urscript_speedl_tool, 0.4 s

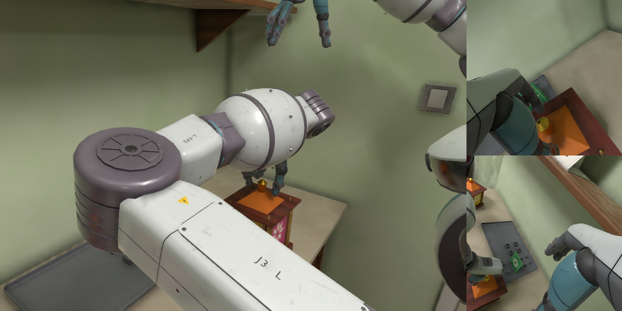R 175 14 875, 0 100 0, -100 0 -5, 119, tips 21 -14 152, 30 130 154, 6 130 155. L 93 380 757, 0 100 2, 80 1 -60, 39, tips 22 -17 153, 22 -98 155, 9 -54 93. Base. Camera 1411, 2 37 93, 100 -4 0

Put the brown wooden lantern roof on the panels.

speedl(in_tool([0.000, 0.000, 0.000, 0.00, 0.00, 0.00]), a=5) # right
rq_move(0) # right
set_thumb([0.000, 0.000, 0.000]) # right
set_index([0.000, 0.000, 0.000]) # right
set_middle([0.000, 0.000, 0.000]) # right
speedl(in_tool([-0.001, 0.000, -0.077, 0.00, 0.00, 0.00]), a=5) # left
rq_move(172) # left
set_thumb([0.000, 0.000, 0.000]) # left
set_index([0.000, 0.000, 0.000]) # left
set_middle([0.000, 0.000, 0.000]) # left
set_base([0.000, 0.000, 0.000])
